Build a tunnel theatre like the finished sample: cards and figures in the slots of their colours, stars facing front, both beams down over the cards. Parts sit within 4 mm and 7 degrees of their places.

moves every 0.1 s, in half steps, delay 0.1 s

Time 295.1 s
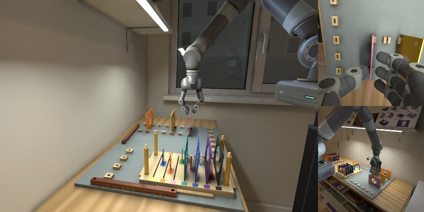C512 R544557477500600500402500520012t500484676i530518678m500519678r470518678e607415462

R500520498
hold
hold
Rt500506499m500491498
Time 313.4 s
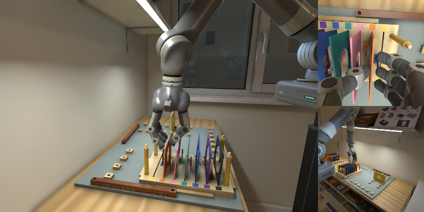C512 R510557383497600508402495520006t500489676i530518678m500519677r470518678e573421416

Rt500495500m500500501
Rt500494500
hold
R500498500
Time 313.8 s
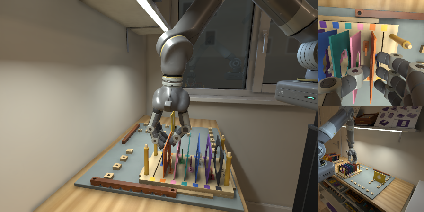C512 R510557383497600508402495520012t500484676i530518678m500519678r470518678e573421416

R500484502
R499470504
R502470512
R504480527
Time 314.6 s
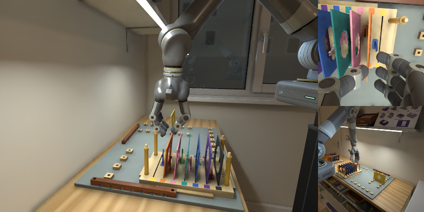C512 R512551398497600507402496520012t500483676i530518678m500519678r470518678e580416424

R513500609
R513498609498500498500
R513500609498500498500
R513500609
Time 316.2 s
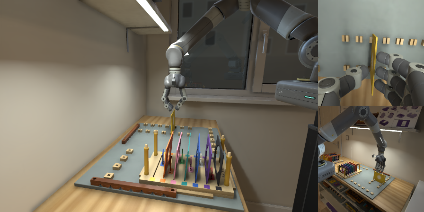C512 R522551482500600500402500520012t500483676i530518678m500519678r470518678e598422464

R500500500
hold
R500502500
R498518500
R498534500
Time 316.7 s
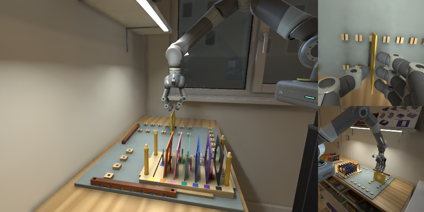C512 R522553482500600500402500520012t500483676i530518678m500519678r470518678e597423464

R498540500
R498534500
R498520500
hold
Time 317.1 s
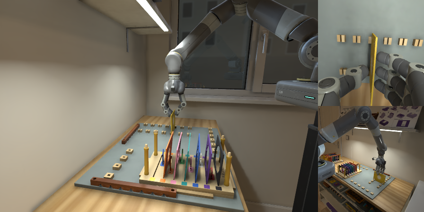C512 R521560482500600500402500520012t500483676i530518678m500519678r470518678e594427466

hold
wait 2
Rt500506499m500492500
Rm500487495
Rm500487495
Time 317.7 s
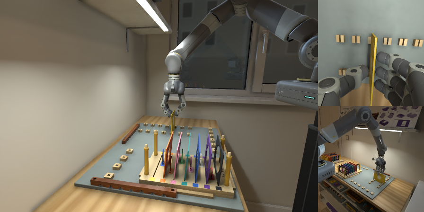C512 R521560482500600500402500520007t500485676i530518678m500516678r470518678e594427466

Rm500487495
Rt500504499m500487494
Rt500506498
Rt500509497
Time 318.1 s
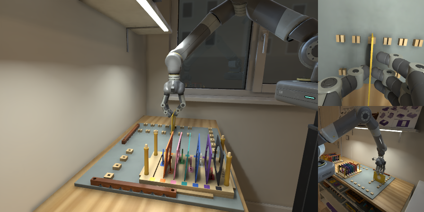C512 R521560482500600500402500520000t500487676i530518678m500508675r470518678e594427466

Rt500511496
Rt500513495
Rt500513494
hold
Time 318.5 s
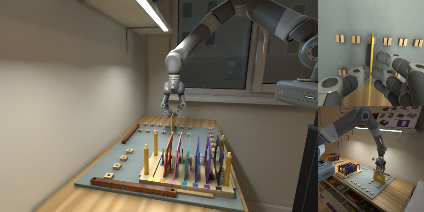C512 R521560482500600500402500520000t500489675i530518678m500510675r470518678e594427466

hold
R500480500
R500460498
R499456492
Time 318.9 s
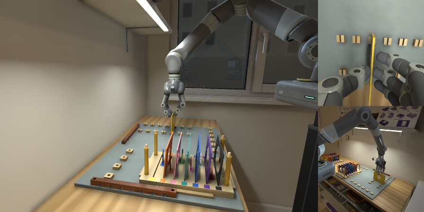C512 R521557482500600500402500520000t500489675i530518678m500510675r470518678e596424464

R498464486
R494478471
R490492450e496490485
R483498425
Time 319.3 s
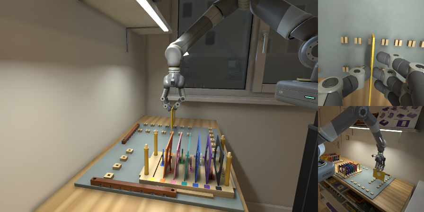C512 R520551477500600500402500520000t500489675i530518678m500510675r470518678e596421461

R480500406502500500500
R478500395
R478498391502500502500
R478500391
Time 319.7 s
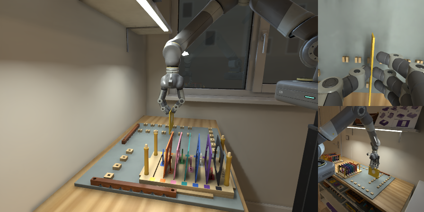C512 R516551456500600502402499520000t500489675i530518678m500510675r470518678e591418451

R478500391e474498458
R476498391500500500500e472500459
R478500391502500500500e471500455
R478500391
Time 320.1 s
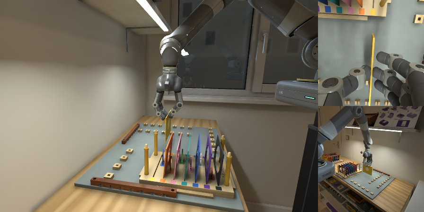C512 R511551432499600502402499520000t500489675i530518678m500510675r470518678e585417441

R478500391
R476498391500500502500
R476500391
R478500393502500502500
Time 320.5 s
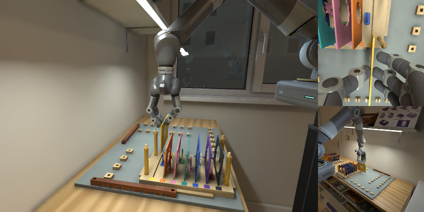C512 R506551408498600503402498520000t500489675i530518678m500510675r470518678e578419429

R479500400e471516451
R484498419e477516464
R489500442e482514473
R493508465
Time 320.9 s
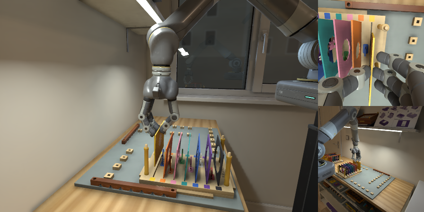C512 R502551387498600504402497520000t500489675i530518678m500510675r470518678e573422420

R497514481
R499512494
hold
hold
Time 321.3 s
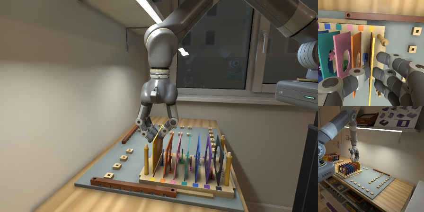C512 R501553385498600504402497520000t500489675i530518678m500510675r470518678e571423419

R500498500
hold
hold
R504504499502500500500
R507510497504500503500
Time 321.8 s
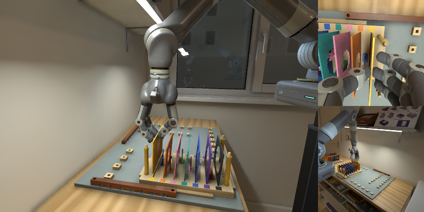C512 R501553385497600505402497520000t500489675i530518678m500510675r470518678e571423419

R505510497
R502508498
R500506500
R498504498
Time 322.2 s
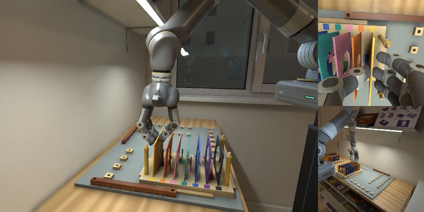C512 R502555384496600506402495520000t500489675i530518678m500510675r470518678e571424418

R500506500
R501510504498500502500
R501514506494500501500
R501516506
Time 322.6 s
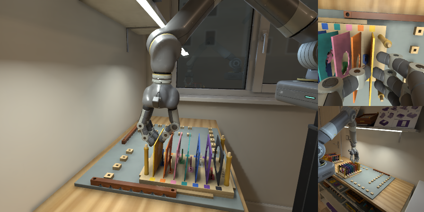C512 R502556385496600504402495520000t500490675i530518678m500510675r470518678e571424419

R502514500496498499500
hold
R501506494
R501506494500500500500
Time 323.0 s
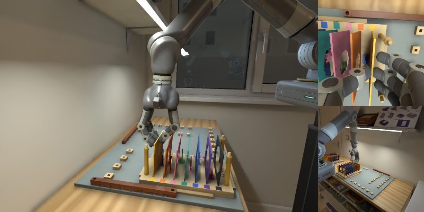C512 R502557386496600502402495520000t500490674i530518678m500511675r470518678e571424421

hold
hold
hold
R500500498
R502494500
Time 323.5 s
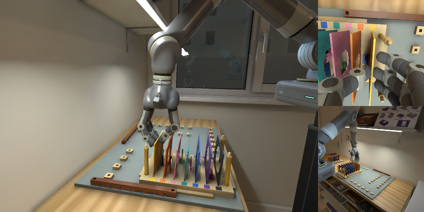C512 R502557386496600502402495520000t500490675i530518678m500511675r470518678e571424421

R501492504
R501492508
R501500506
R500508500
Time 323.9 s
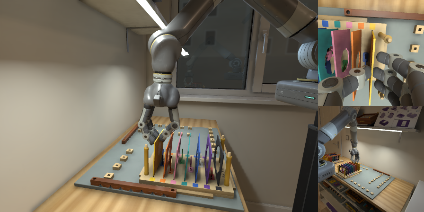C512 R502556387496600502402495520000t500490675i530518678m500511675r470518678e572423421

R501510496
R499506494
R499504492
R499506492
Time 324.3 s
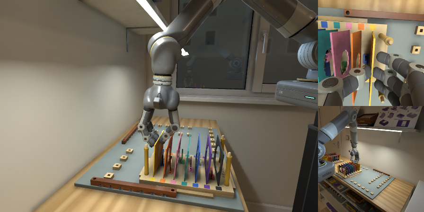C512 R502558386496600502402495520000t500490675i530518678m500511675r470518678e571424420

R499504496
hold
hold
hold
Rt500493501m500505500
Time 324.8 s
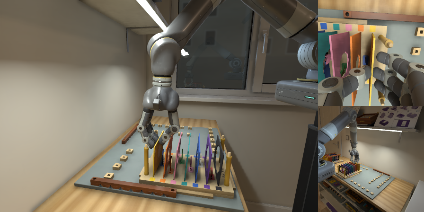C512 R502558385496600502402495520000t500490675i530518678m500511675r470518678e570425420

Rt500487502m500506500
Rt500487501m500506499
Rt500490501m500504500
Rt500495501m500500501
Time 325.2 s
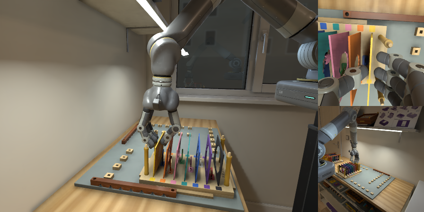C512 R502558385496600502402495520013t500481675i530518678m500517674r470518678e570425420

Rt500499501m500498501
Rt500503501
Rt500507501
Rt500508500
